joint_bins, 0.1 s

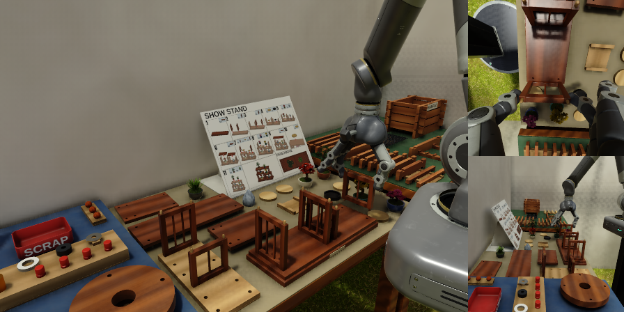R joints 28 12 -14 133 -5 41 -45, 340 -250 135, 0 1 -100, 97 -22 0, 86, tips 0 -58 176, 30 105 172, 0 52 178, -30 100 175. Torso joints 715. Base. Camera 61 625 524, 60 -72 -35, -78 -63 -3

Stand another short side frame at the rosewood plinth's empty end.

128 128 128 128 128 127 128 118 128 128 128 128 128 128 128 128 128 128 128 128 128 128 128 128
